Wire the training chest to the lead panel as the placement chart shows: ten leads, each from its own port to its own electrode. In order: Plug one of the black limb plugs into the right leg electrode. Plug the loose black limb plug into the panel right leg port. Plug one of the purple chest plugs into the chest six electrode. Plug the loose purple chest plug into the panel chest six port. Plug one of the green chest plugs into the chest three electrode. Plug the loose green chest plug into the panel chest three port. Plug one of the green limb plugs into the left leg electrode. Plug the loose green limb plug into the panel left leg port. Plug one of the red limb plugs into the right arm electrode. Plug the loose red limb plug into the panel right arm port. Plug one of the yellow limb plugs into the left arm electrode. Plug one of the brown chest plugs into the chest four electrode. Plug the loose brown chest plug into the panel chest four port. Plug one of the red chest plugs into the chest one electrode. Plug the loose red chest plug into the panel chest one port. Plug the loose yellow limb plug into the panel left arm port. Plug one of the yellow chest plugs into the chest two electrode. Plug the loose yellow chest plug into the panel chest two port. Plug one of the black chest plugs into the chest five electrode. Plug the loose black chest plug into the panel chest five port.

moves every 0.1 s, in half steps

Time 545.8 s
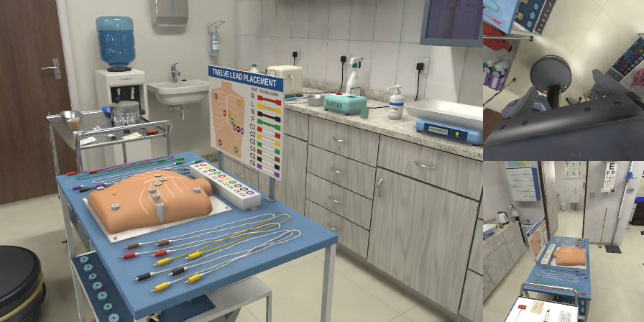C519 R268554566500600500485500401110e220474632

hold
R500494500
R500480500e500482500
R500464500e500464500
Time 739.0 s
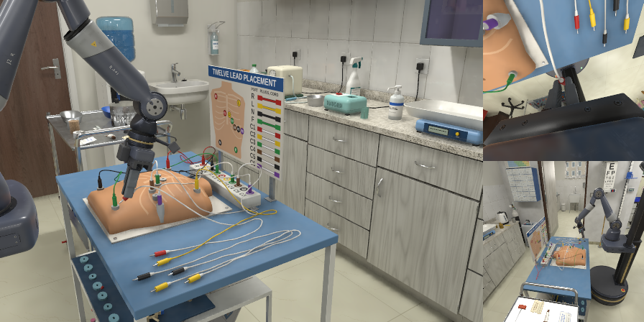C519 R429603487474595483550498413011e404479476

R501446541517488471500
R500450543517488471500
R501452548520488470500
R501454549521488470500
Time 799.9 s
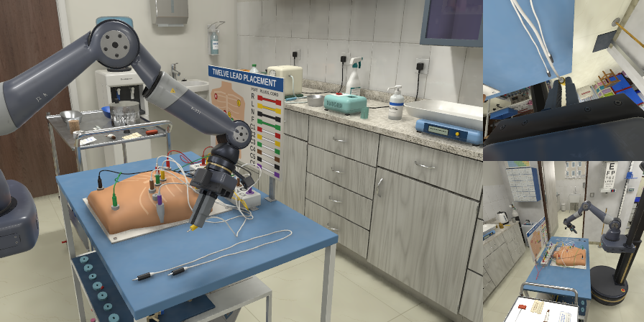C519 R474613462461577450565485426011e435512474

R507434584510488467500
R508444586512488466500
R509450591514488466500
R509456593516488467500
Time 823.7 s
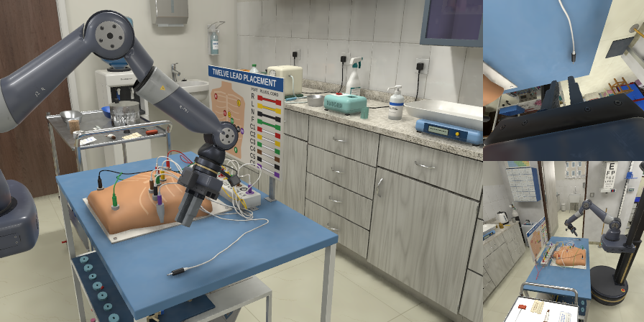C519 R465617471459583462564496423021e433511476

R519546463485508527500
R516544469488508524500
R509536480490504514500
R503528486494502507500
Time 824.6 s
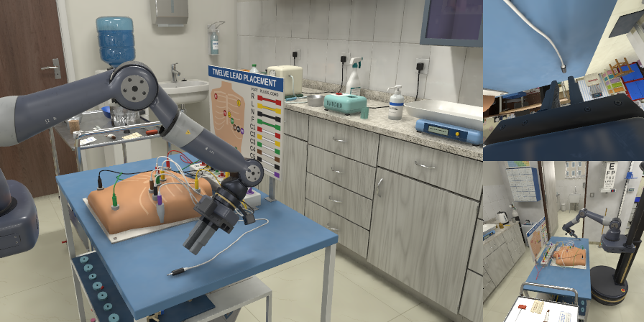C519 R469630463440567456559500420021e443534474

R498498500
hold
R498498500
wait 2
R486506489500502502500
R475516476499506504500
R468526470496512507500
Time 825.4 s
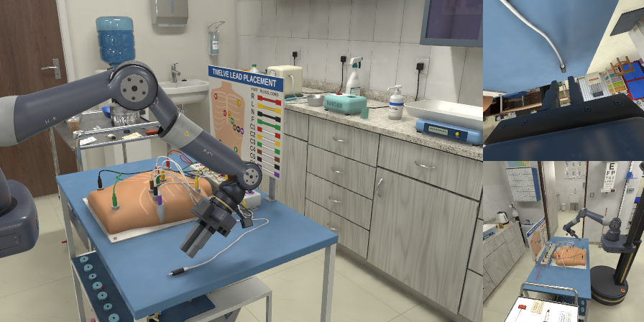C519 R467631461439566457558500418021e443534473

R470532472494516509500
R479530483494512507500
R490526491
R497518497
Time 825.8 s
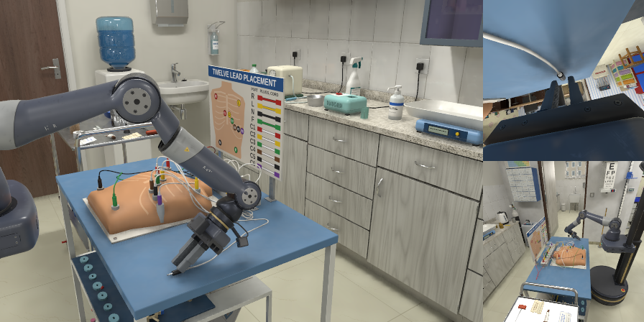C519 R462638457432561460551500414021e445540470

R499512498
R498508500
R498506500500500500479
hold
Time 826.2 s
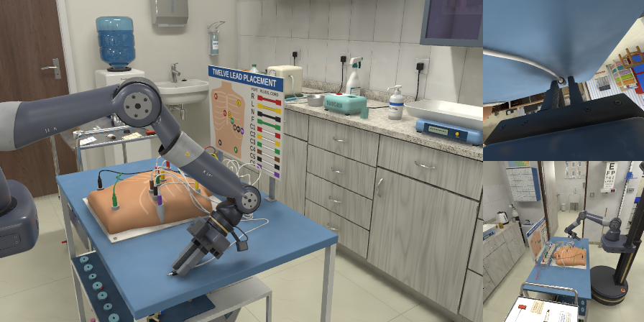C519 R462640456432561459551500414016e445542470

R498502500
hold
hold
R498480501501500496500
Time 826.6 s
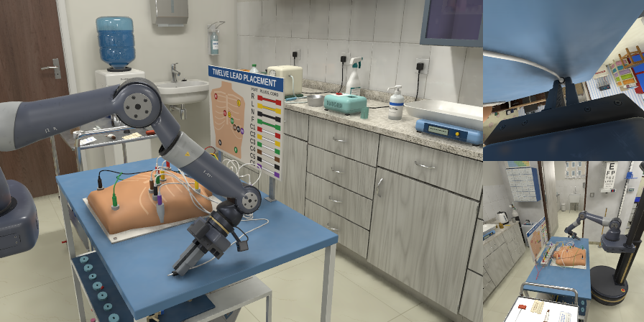C519 R462640456432561459551500414011e445542470

R499458504500500492500
R502434509498498483500
R505420515495496476500
R508412529497494469500
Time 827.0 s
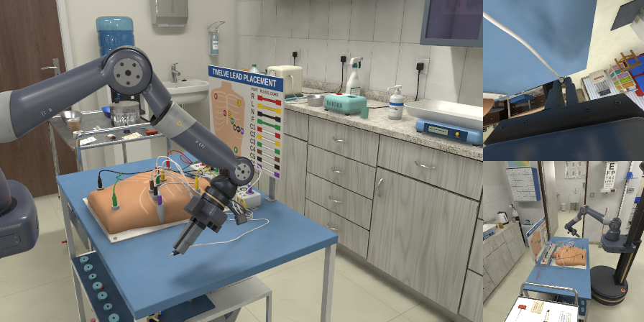C519 R463627458441568457552492415011e441525471

R512416538500492467500
R514422544500492465500
R517430551502492466500
R518438556504492466500
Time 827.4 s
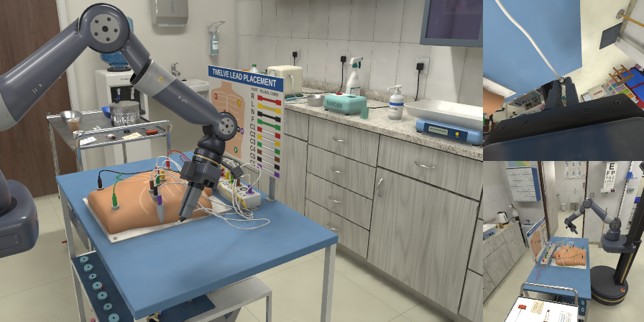C519 R467609470466582455553477419011e430505476

R521444558506490465500
R522452563508490465500
R523456567510492465500
R525462568512494466500
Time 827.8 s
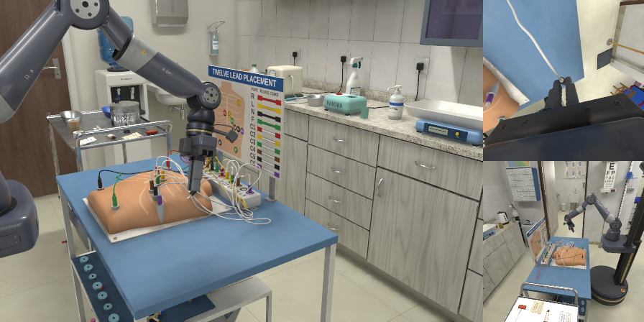C519 R472599484492591459551468420011e418493480

R526464572512492466500
R527468576514492466500
R529472579518494467500
R530478581520494470500
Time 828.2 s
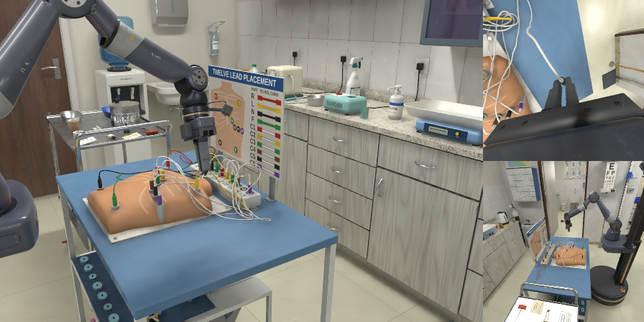C519 R478593499514594468548465419011e410487484

R533482586521494470500
R534488590523496471500
R536492591523496473500
R539500596525496473500
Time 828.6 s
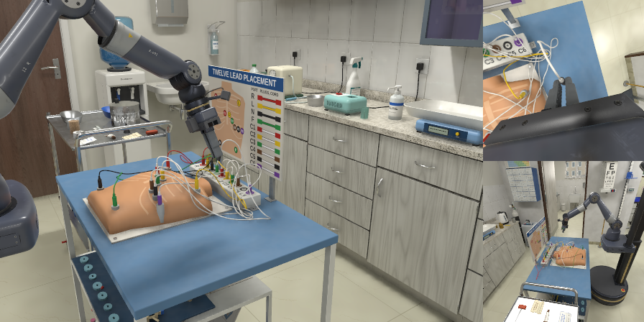C519 R485590519536592484543469415011e408488489

R540510600528496476500
R540520598530496478500
R540530598529496480500
R538542591528498484500
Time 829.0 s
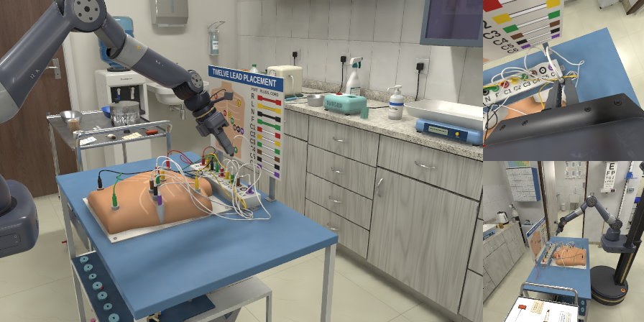C519 R495595544552585506541482411011e411495496

R536556583528498486500
R531572569525498490500
R526582554522500495500
R519582533519502498500
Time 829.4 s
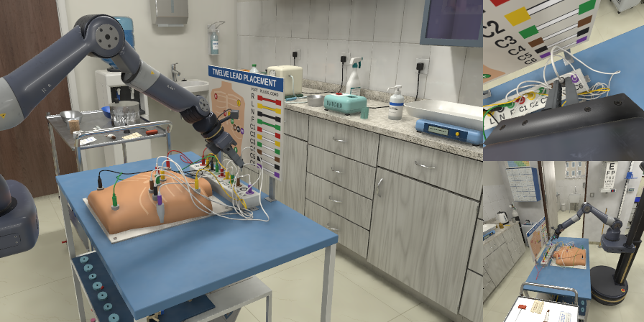C519 R501609557556580520541494409011e417509504

R512572517515502499500
R507554506
R502538499504500501500
R501518496
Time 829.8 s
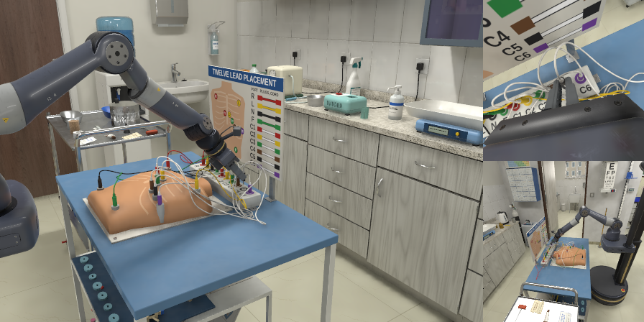C519 R503622560556579525540500408011e421519506

hold
hold
hold
hold
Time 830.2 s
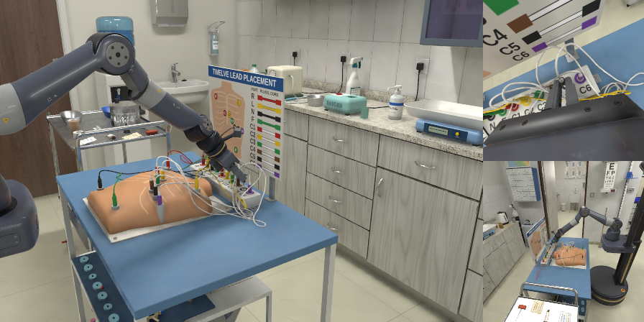C519 R503623560556579525540501408011e422519506

hold
R498504500
R498510500
R499512498
R500510498
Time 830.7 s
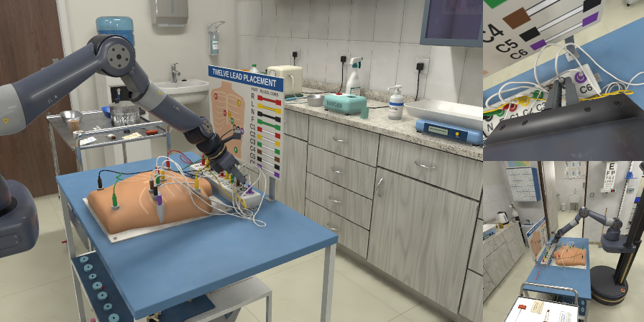C519 R503624560556579525540500408011e422521506

R500508498
R500508498
R500506498
R500506500
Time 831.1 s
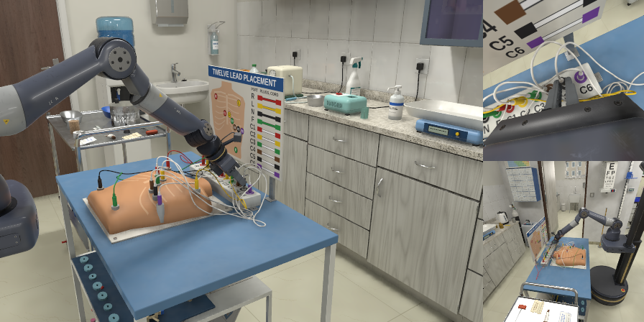C519 R503627560556579525540501408011e423522507

hold
hold
hold
R499520498500500500500
R499536498
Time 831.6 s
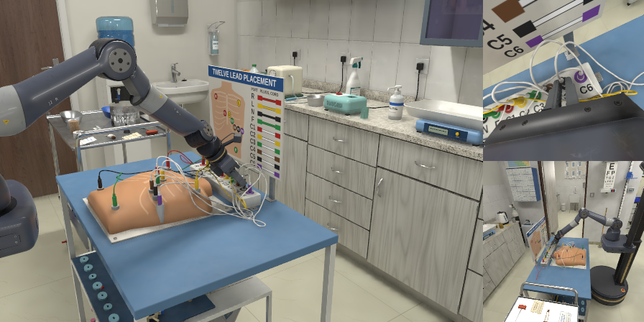C519 R503627560556579525540500408011e423524507

R497536497
R497530497
R497532497
R499528498
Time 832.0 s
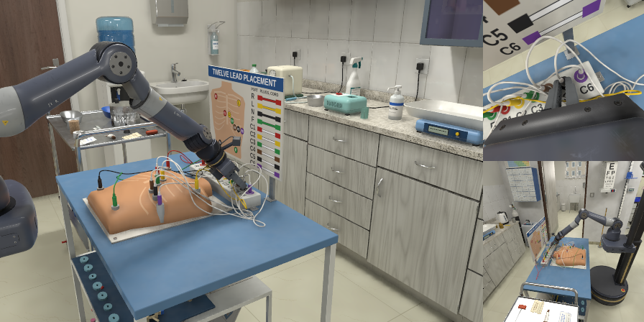C519 R504629560558577525540500408011e423525508

R499514498
R499500498
R499496498
hold
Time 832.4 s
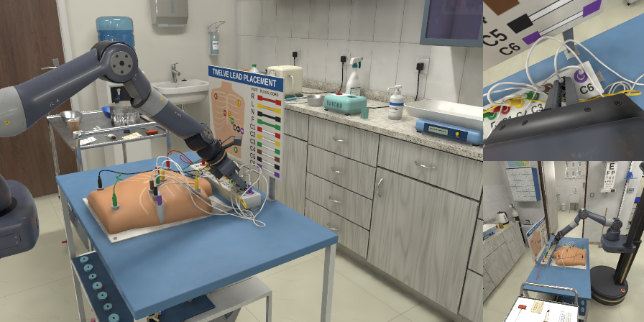C519 R504629560557579525540500408011e423524507

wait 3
R497494497
hold
hold
R497494497500500500510
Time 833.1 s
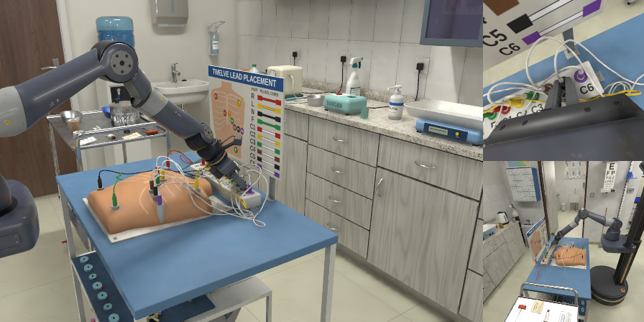C519 R504629560556579525540500408011e423524507

hold
hold
hold
hold
hold
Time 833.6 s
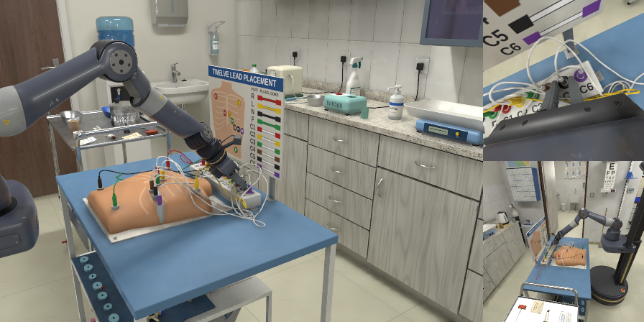C519 R503629560556579525540500408021e423524507

hold
hold
R500498498
R500500498
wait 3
R491478494
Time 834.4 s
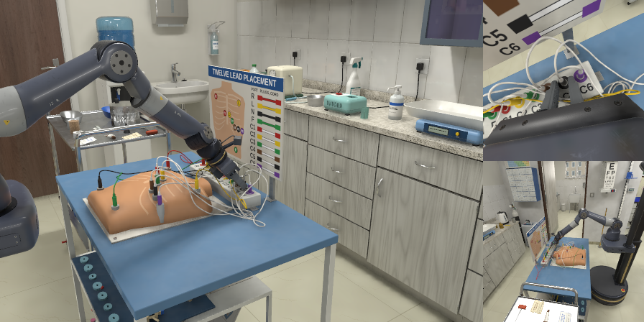C519 R503629560556579525540500408021e423524507

R484456488498498501500
R474436478
R465426467495498503500
R457418455495498505500
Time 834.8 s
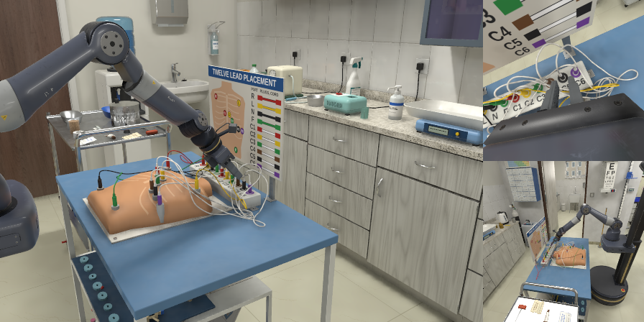C519 R499619557556580524541499409021e418511503

R454420444494498507500
R452424433492498506500
R450430426492500508500
R449440420494502509500
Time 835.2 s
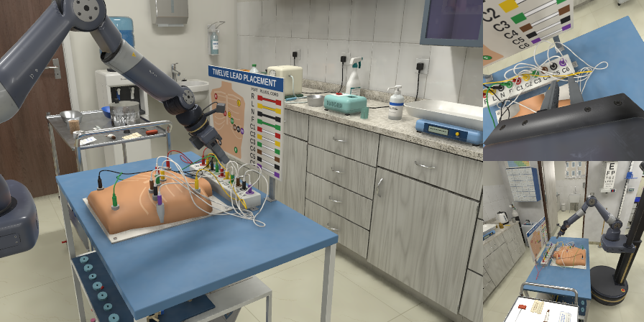C519 R488600542551583520542496409021e410492493

R448446414494502509500
R445454411493502511500
R445460405493502511500
R446470405495504511500
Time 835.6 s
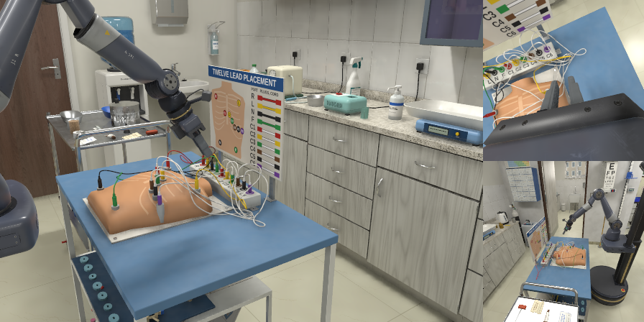C519 R476590523546588516541495409021e400479481

R445476401495506513529
R446482399495508513500
R446488399497510514500
R446496397497510514500
